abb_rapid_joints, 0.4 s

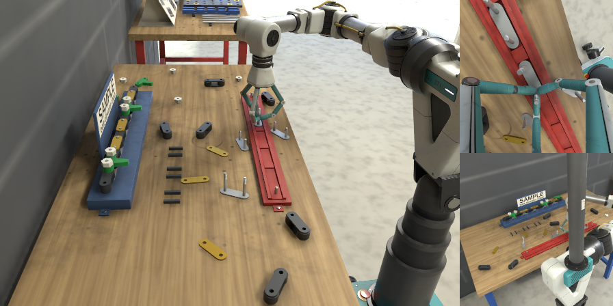R joints 72 85 -63 117 -91 94 93, 399 -375 12, -1 -1 -100, -48 88 0, 3, tips 0 -8 166, 7 4 167, -7 4 167. Torso joints 271. Base. Camera 713 795 666, -16 -83 -53, -98 17 3
MoveAbsJ [71.9,84.7,-63.3,116.9,-91.1,94.3,93.0], vmax, fine, tool0;
g_MoveTo 3.4;
Set_thumb [0.0,-8.1,166.5];
Set_index [7.0,4.1,166.9];
Set_middle [-7.0,4.2,166.6];
Set_torso [271.5];
Set_base [0.0,0.0,0.0];

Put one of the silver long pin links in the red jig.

MoveAbsJ [71.8,84.6,-63.4,117.0,-91.3,94.0,93.1], vmax, fine, tool0;
g_MoveTo 3.8;
Set_thumb [0.0,-9.1,166.6];
Set_index [8.0,4.1,167.0];
Set_middle [-8.0,4.3,166.7];
